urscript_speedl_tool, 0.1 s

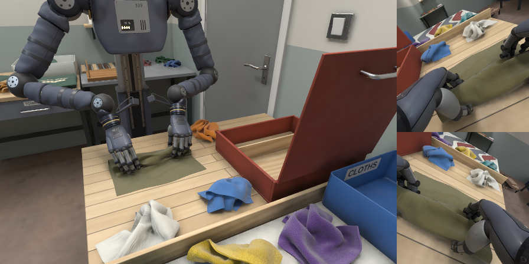R -222 485 708, 23 97 8, 41 -2 -91, 64, tips 15 8 125, 21 84 126, 4 89 126, -12 95 121, -27 82 109. L -92 484 772, -21 97 -13, -41 4 91, 33, tips 16 -19 124, 21 -68 126, 4 -67 125, -13 -62 121, -27 -63 109. Base. Camera 1304, 0 46 89, 100 -1 0

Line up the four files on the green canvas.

speedl(in_tool([0.000, -0.003, 0.001, -0.03, 0.00, -0.01]), a=5) # right
rq_move(123) # right
set_thumb([0.004, 0.027, 0.000]) # right
set_index([0.000, -0.015, 0.000]) # right
set_middle([0.000, 0.000, 0.000]) # right
set_ring([0.000, 0.000, 0.000]) # right
set_little([0.000, 0.000, 0.000]) # right
speedl(in_tool([0.000, 0.000, 0.000, 0.00, 0.00, 0.00]), a=5) # left
rq_move(207) # left
set_thumb([0.000, 0.000, 0.000]) # left
set_index([0.000, 0.000, 0.000]) # left
set_middle([0.000, 0.000, 0.000]) # left
set_ring([0.000, 0.000, 0.000]) # left
set_little([0.000, 0.000, 0.000]) # left
set_base([0.000, 0.000, 0.00])
